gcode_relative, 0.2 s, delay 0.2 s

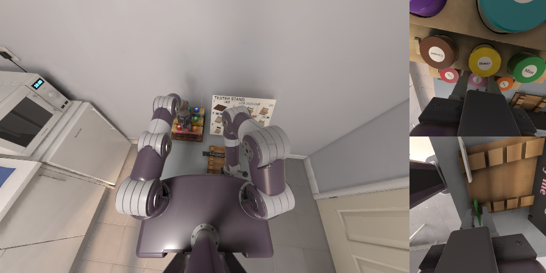R 228 -137 45, 0 0 -100, 99 -10 0, 22. L 571 132 89, 0 0 -100, -10 -100 0, 40. Base. Head 0 60. Camera 11 0 923, 50 0 -87, 0 -100 0

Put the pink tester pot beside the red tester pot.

T2 G91 G1 X0.0 Y0.0 Z0.0 A0.0 B0.0 C0.0 S34.5
